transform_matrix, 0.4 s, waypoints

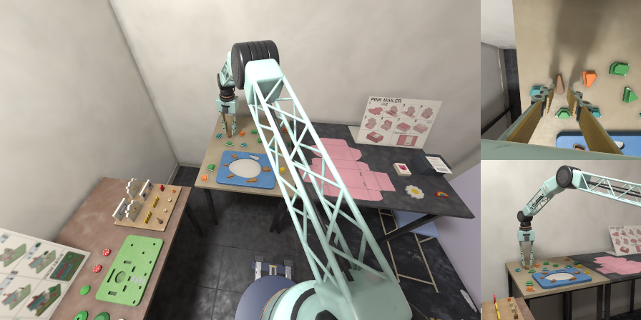R 971 421 816, -1 -1 -100, -12 -99 1, 36. Base. Camera 57 221 1582, 65 9 -76, 14 -99 0
matrix: 0.992 -0.122 -0.013 0.971 -0.122 -0.992 -0.012 0.421 -0.012 0.014 -1.000 0.816; gripper: 0.036
base: 0.000 0.000 0.000

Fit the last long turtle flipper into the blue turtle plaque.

matrix: 0.992 -0.124 0.001 0.972 -0.124 -0.992 0.001 0.423 0.001 -0.001 -1.000 0.795
